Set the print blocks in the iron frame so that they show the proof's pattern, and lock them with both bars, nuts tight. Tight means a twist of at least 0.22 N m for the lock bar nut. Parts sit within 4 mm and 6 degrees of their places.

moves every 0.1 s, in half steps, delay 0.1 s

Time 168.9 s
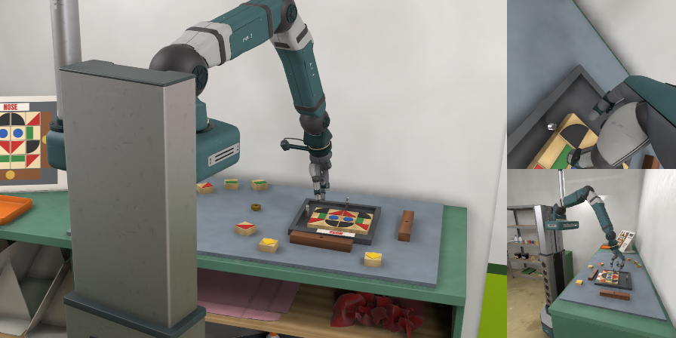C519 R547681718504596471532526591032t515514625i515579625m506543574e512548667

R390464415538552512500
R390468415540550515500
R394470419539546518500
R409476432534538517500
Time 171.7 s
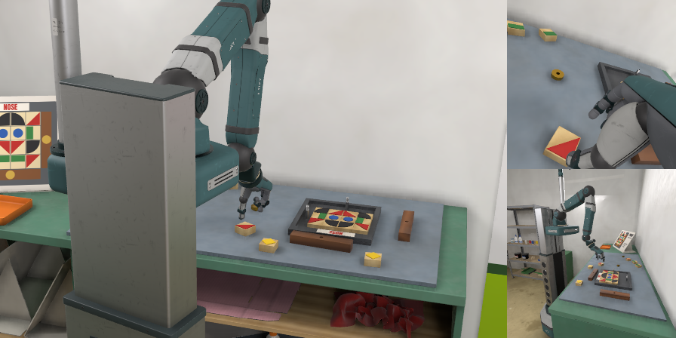C519 R500686695481596519570500572034t515513625i515581625m506543574e498547669

R486556504
R496534500500500500500
hold
R500500500
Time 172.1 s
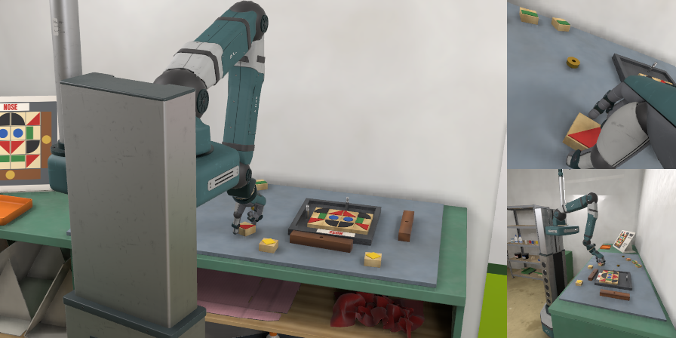C519 R498696696480596518568500573034t515513625i515581625m506543574e496559675

hold
R500500500500500500500t500507500i500494500
R500500500t500513500i500488500
Ri500488500
Rt500503499i500497499
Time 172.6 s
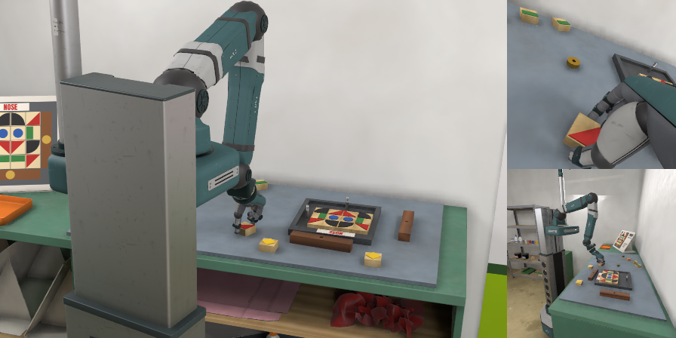C519 R498696696480596518568500573023t515521625i515573626m506543574e496559675

Rt501504499i501496499m500500497
hold
R500500500501502502500t501506499i501494499m500500497
R502500499506510506500t500506499m500500497
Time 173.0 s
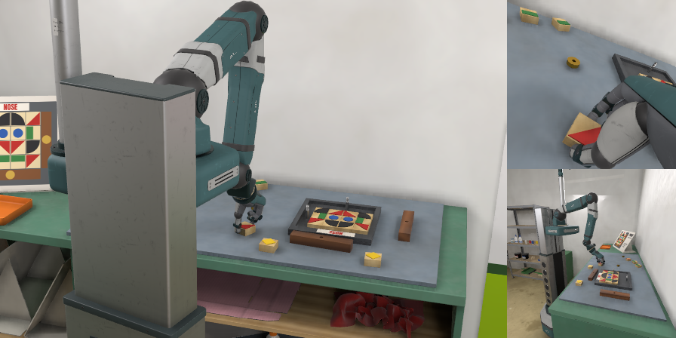C519 R498696696480596518568500573022t515521624i515573625m506543571e496559675

R502502496511518510500m500500497
R501502495518526515500m500500497
R501504495524532520500
R500504493530534522500
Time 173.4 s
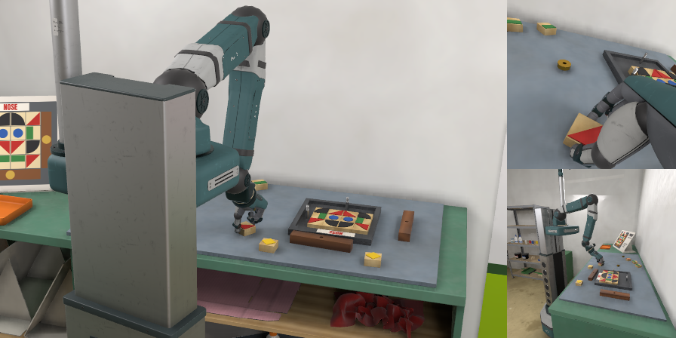C519 R498696696476592531578500563021t515522624i515573625m506543568e497561676

R502506492531534521500
R502506492532528518500m500501499
R501506495530522514500t500504500i500496500
R501504497520514509500t500501500i500499500m500500499
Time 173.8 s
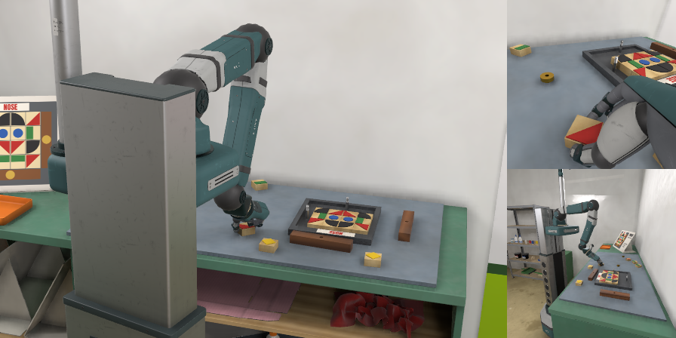C519 R498696695473579555590500544021t515522624i515572625m506544567e499572677

Rt500499500i500501500m500499501
R500500500t500497500i500503500
Rt500495500i500505500
Rt500494500i500506500m500500503
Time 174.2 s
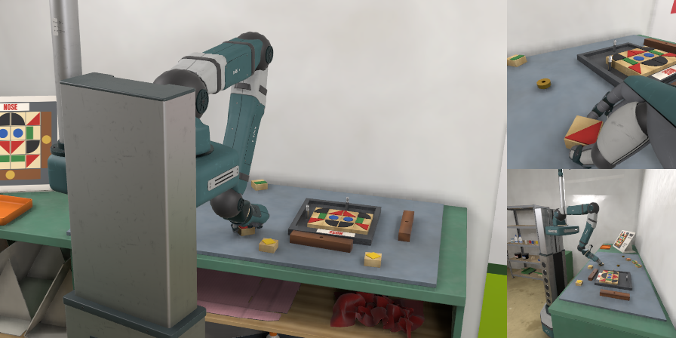C519 R498696695473574561591500540024t515519624i515575625m506543567e500577678

Ri500503500m500500505
Rm500500505
R500496500497498499500m500500504
R501484502490492495500
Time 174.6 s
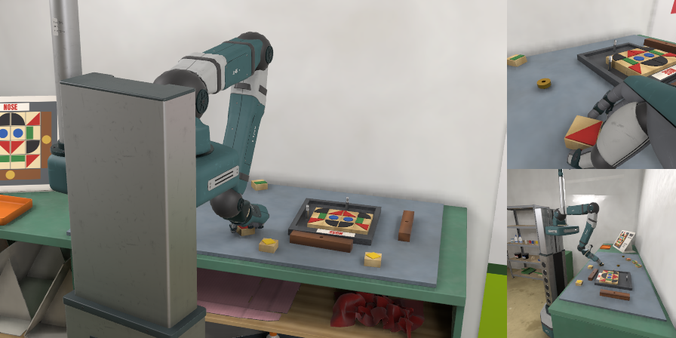C519 R498696695473575561591500541031t515514624i515579625m506543572e500577678

R500470504479484489500i500501500
R499472505468474482500
R498480508462464476500
R498490508463458474500
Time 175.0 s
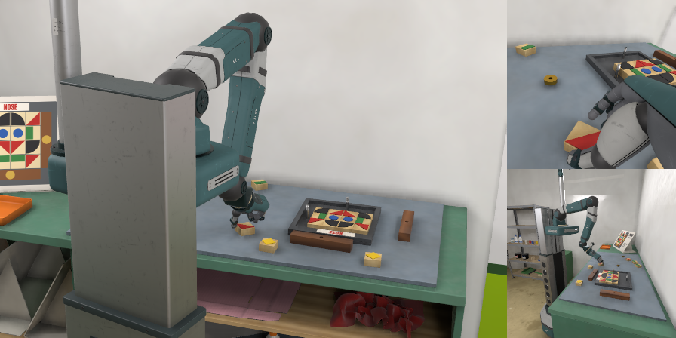C519 R498692695473586543585499553032t515514624i515579625m506543574e499565676

R498494508466454471500
R495496508471452471500
R495496508472450470500
R494498506477450470500
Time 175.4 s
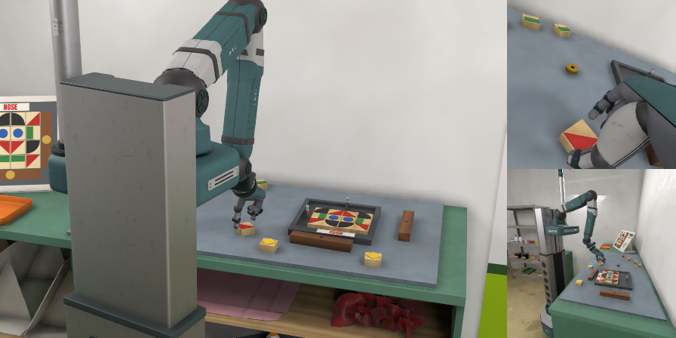C519 R498691696483598515563499578032t515514624i515579625m506543574e496554674

R494498506481448469500
R493500504485448467500
R492500502488448465500
R493500500492448465500
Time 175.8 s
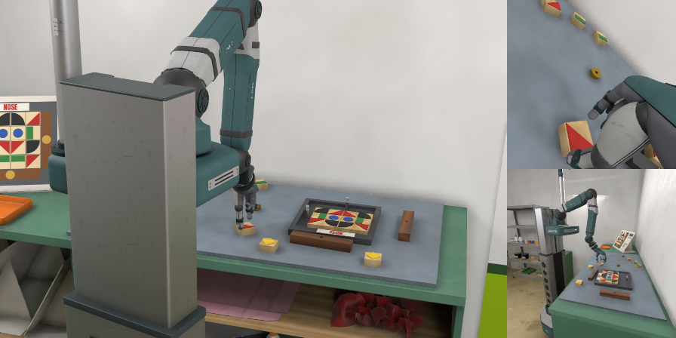C519 R497691696504600499530500595032t515514624i515579625m506543574e493551673

R492500498494448464500
R492500498498450462500
R492502498502452461500
R492504495505454459500
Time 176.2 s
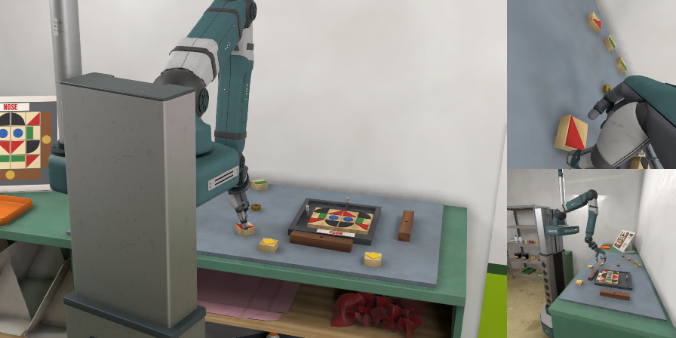C519 R497691696531595503493499600032t515514624i515579625m506543574e490552675

R492508495509456457500
R494522494511462460500
R495534496511470465500t500506500i500494500
R498526497508482479500t500512500i500488500
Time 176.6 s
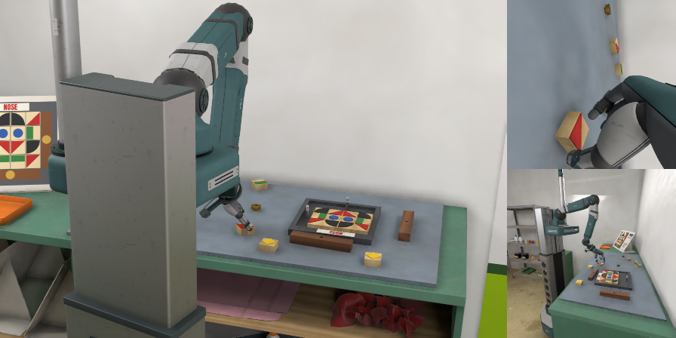C519 R497694696553582521464500593032t515514624i515579625m506543574e488560679

R499510498t500505500i500494500
Rt500505499i500496499m500501499
Rt501504499i501496499m500500497
R501500502498506508500t501506499i501495499
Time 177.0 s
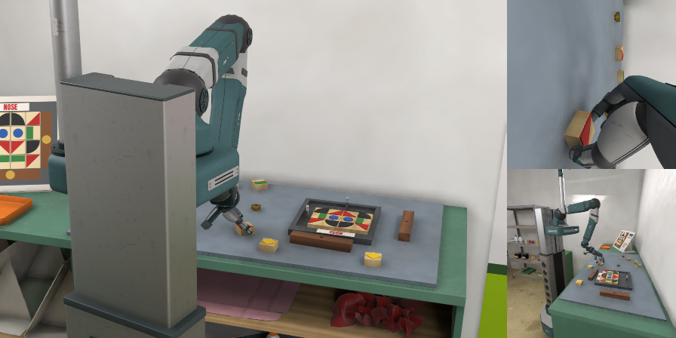C519 R496696696558578526459500591022t515520624i515573625m506543573e488567681

R502500503494514518500m500500497
R504498502491522527500m500500497
R505498504490526530500m500500497
R505498504492528529500m500500497
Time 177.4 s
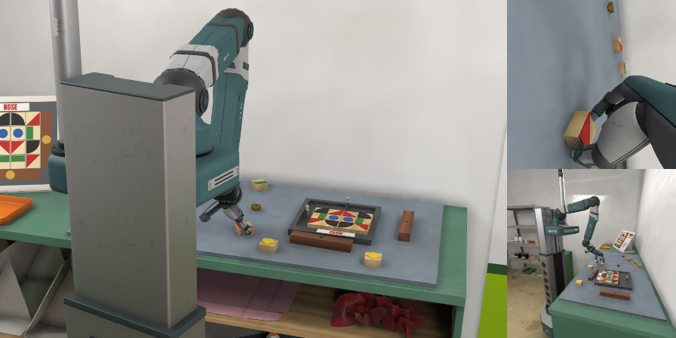C519 R497696696549586516470499595022t515521624i516572625m506543569e488563680

R504500502494526525500
R503500501496516516500
hold
hold
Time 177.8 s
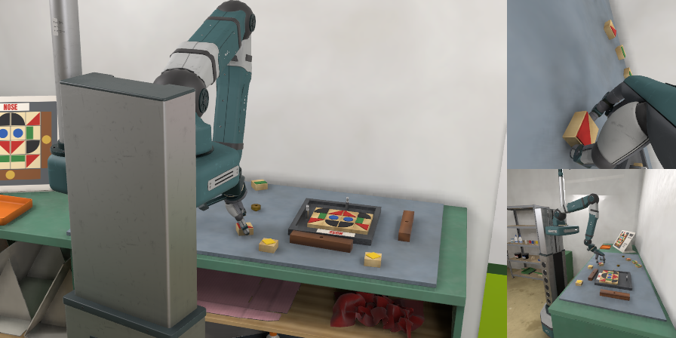C519 R497696696537593506484500599022t515521624i516572625m506543567e489559678

R507468503500502500500t502506499i500494499m500501499
R520434509500504500500t502510499i500491499m500501498
R552422520500512500500t501510498m500501498
R586430529500518500500t500510498i501490498m500501497
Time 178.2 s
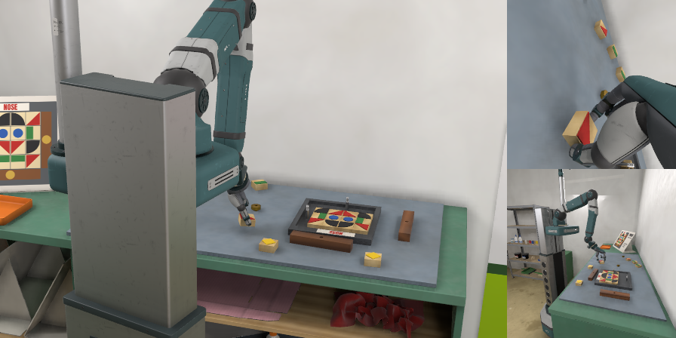C519 R499687697538593505487500599021t516522624i515572625m506544566e489552675

R614458541500522500500t500510498i501489498
R628484544500524500500
R634498547500524500500
R636498546500522500500
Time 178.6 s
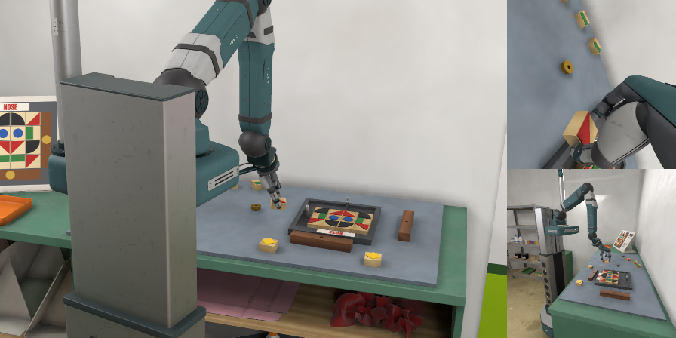C519 R522680706538593499503500600022t516522624i515572625m506545563e498543666

R638498545499518498500
R636500546499518498500
R633500545502516499500
R633500545502516499500
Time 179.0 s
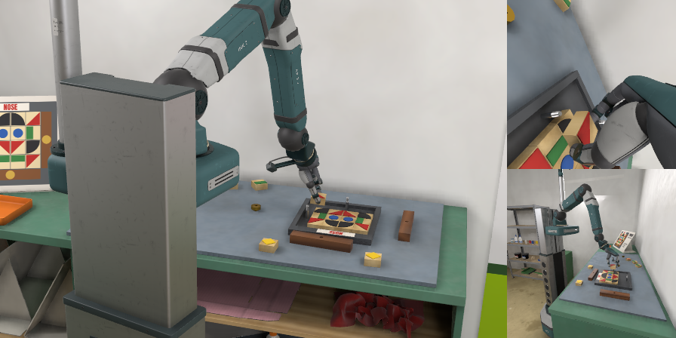C519 R550680715537593493516500599022t516522624i514572625m506545563e509547663

R633500545502514499500
R624502541501512497500
R595512533501508497500
R560524522
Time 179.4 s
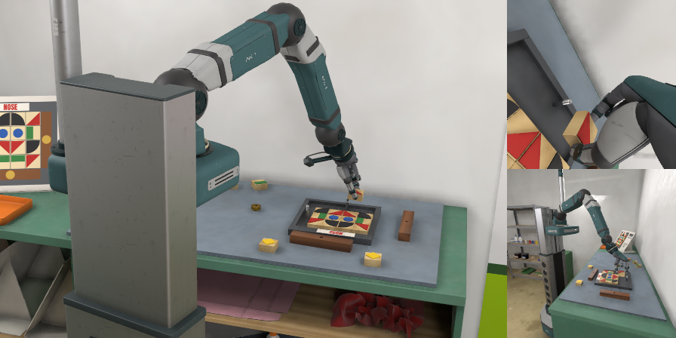C519 R576680724536593490526500597022t516522624i514572625m506545563e518558661

R530520510500502500500
hold
R500500500502500499500
Rt499510498i502489498
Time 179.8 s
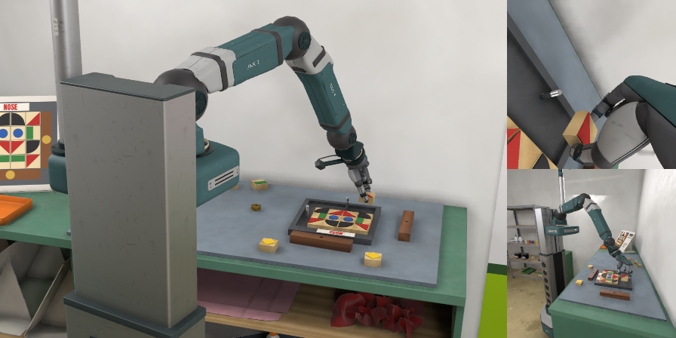C519 R582683726536593489527501596022t516522624i514572625m506545563e521565662

hold
hold
R497524502
R495546503500498500500
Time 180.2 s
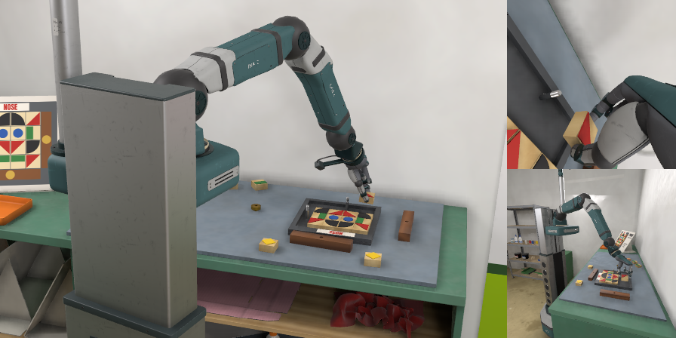C519 R582684726537592490527500596022t514522624i515572625m506545563e521565662

R498552504
R501542502
R506524499501500497500
R511510495t500507499i501492499
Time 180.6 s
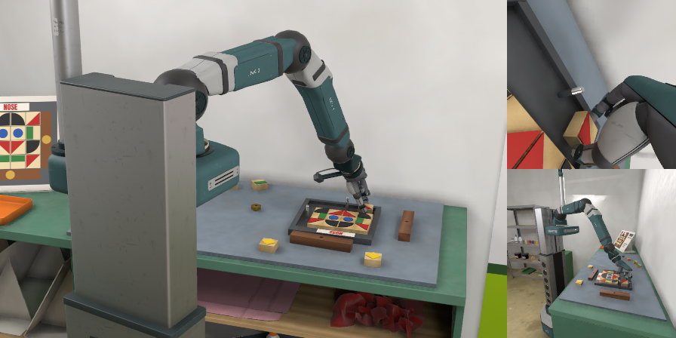C519 R581693727537592490527500596022t514522624i515572625m506545563e521573663

R510502496499500498500t500502500i500497500
Rt500499500i500501500
Rt500497500i500503500
Ri500503500
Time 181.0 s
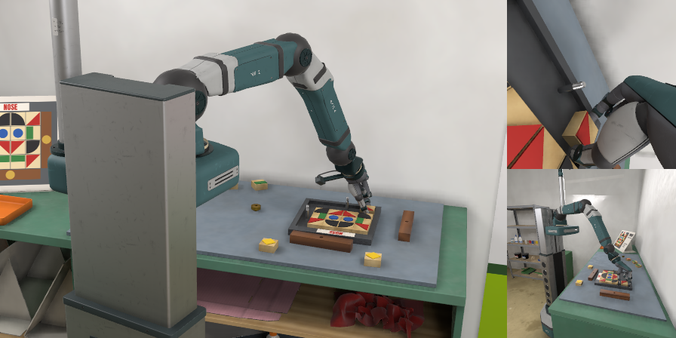C519 R583694726538592490526500596024t515520624i515573625m506545563e522575663

Rt500498500i500503500
Ri500503500
hold
R501500502498500501500i500504500
R502498503493500507500
R501494506486502516500i500505500
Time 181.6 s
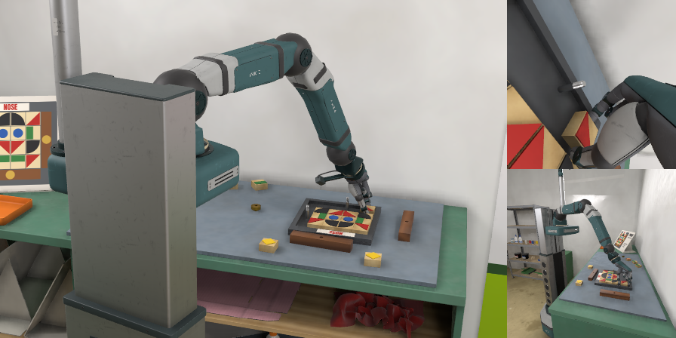C519 R583694726538592489526500596026t514518624i515573625m506545563e522575663

R502492508477502524500
R501490509473504528500i500506501
R501490509473504528500
R499492505477502524500
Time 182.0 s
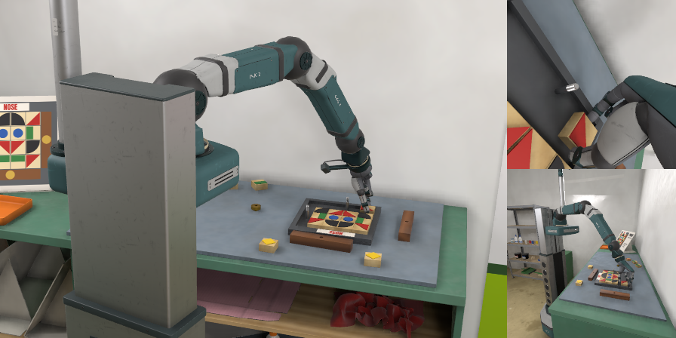C519 R583692727524594476526518595027t514518624i515574625m506545563e522577663

R498498492485502514500i500505501
R497502476
R498504466497500499500
R500500469i500499500
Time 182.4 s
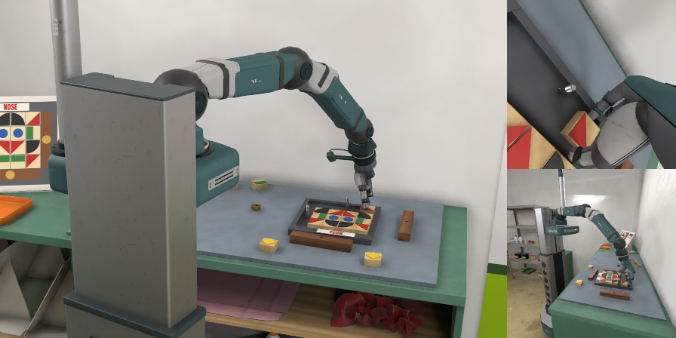C519 R582691725513593465525531592029t514518624i515579626m506545563e523582663

R500500481i500497499
R500500493i500496499
R499500498500500500500
hold
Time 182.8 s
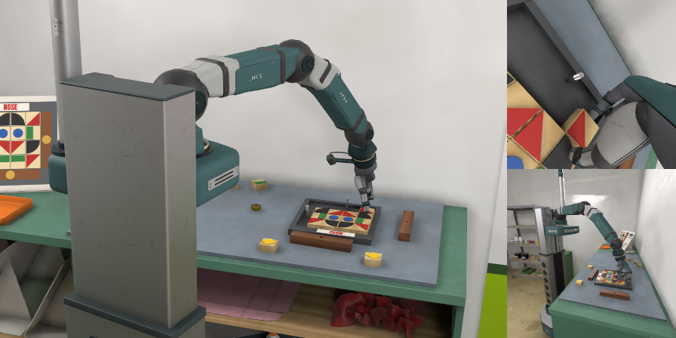C519 R582692721514593465525531592029t514518624i515578625m506545563e523578662

Ri500497500
hold
Ri500496500
R502500503
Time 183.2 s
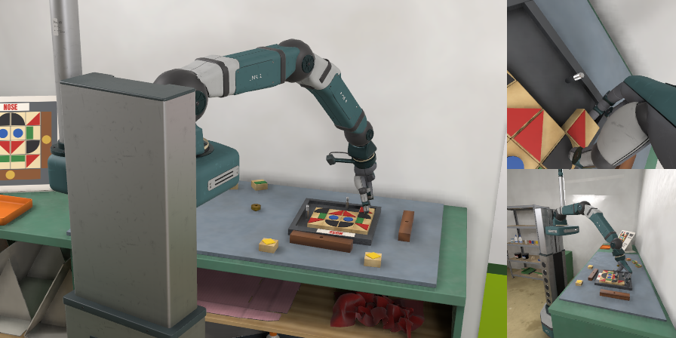C519 R582691721514593465525531592029t514518624i515578625m506545563e523578662

R504498510
R499480514500498500500
R493450516502496499500
R467440527504490495500t500495500i500506500m500499504
